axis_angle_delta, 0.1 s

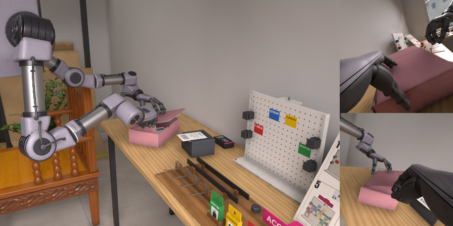R 451 -189 129, 32 45 -84, 85 26 46, 0, tips 14 40 124, 21 53 124, 5 53 124, -11 52 120, -29 54 109. L 610 -13 91, -9 -55 -83, -39 78 -48, 96, tips 15 12 123, 26 -103 125, 5 -106 126, -16 -107 121, -39 -101 104. Base. Camera -215 -1241 588, 58 75 -31, 79 -61 0

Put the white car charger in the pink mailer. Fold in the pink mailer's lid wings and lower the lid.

right position: 0.8 -0.8 0.5; rotation: -0.74 0.11 -0.66 6.8; gripper: 0.0; thumb: 0.0 0.0 0.0; index: 0.0 -0.1 0.0; middle: 0.0 0.0 0.0; ring: 0.0 -0.1 -0.1; little: 0.0 0.0 -0.1
left position: 0.0 -0.2 -0.6; rotation: 0.94 0.30 -0.19 8.0; gripper: 9.6; thumb: 0.0 0.0 0.1; index: 0.0 -0.3 -0.1; middle: 0.0 0.0 0.0; ring: 0.0 0.4 0.1; little: -0.1 -0.1 -0.1
base: 0.0 0.0 0.0
